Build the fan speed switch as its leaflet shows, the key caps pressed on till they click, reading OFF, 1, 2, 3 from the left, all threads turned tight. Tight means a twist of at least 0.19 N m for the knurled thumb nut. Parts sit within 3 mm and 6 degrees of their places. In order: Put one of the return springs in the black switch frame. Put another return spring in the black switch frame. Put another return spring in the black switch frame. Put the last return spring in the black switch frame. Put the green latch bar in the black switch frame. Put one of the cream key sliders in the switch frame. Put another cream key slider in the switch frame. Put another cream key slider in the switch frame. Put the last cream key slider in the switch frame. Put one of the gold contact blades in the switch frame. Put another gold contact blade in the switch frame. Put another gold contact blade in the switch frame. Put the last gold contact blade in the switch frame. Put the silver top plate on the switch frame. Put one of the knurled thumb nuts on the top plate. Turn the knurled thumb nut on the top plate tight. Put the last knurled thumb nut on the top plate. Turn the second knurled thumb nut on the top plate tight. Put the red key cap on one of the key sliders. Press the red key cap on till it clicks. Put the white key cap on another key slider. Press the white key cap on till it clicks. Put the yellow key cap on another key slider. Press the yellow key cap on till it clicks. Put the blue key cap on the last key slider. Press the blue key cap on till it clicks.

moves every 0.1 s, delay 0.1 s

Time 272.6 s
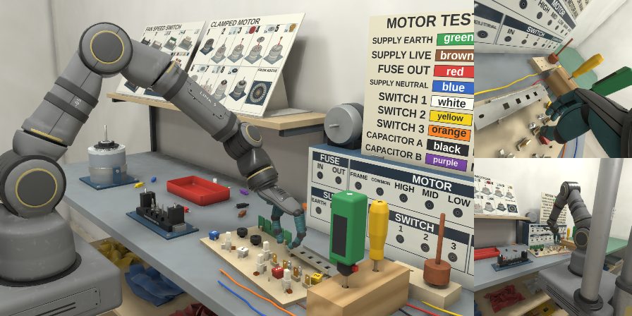C513 R528594460500600500574500433018t512524604i520555605m505555605e443501459

R513508487500503499500
hold
hold
hold
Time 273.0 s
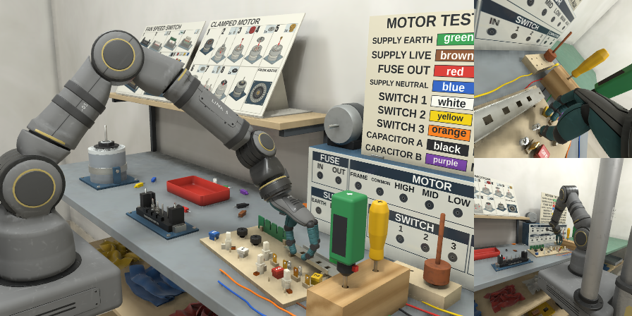C513 R532597455500600500571500430018t512524604i520555605m505555605e448505460

hold
hold
hold
hold
hold
R500500501
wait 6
R500503500
R500508500
R500516500499500501500
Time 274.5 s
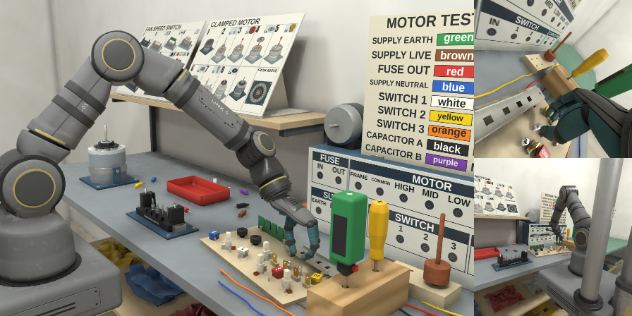C513 R532597455500600500571500430018t512524604i520555605m505555605e448505460

R500521500
R500521500
R500517500500500500500
hold
